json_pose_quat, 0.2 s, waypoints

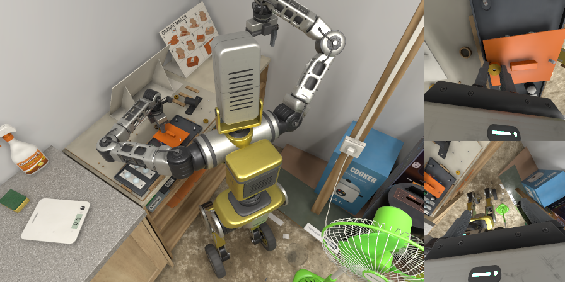R 317 -250 438, 0 0 -100, 0 -100 0, 110. L 434 205 72, 0 0 -100, -99 -16 0, 25. Base. Camera -504 320 1088, 58 -23 -78, -43 -90 -6
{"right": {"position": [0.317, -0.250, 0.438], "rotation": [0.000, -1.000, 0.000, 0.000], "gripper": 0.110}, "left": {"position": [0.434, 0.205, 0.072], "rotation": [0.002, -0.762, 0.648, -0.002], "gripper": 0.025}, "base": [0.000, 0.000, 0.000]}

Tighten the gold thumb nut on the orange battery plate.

{"right": {"position": [0.316, -0.250, 0.438]}, "left": {"position": [0.434, 0.205, 0.073], "rotation": [0.001, -0.590, 0.808, -0.002], "gripper": 0.000}}
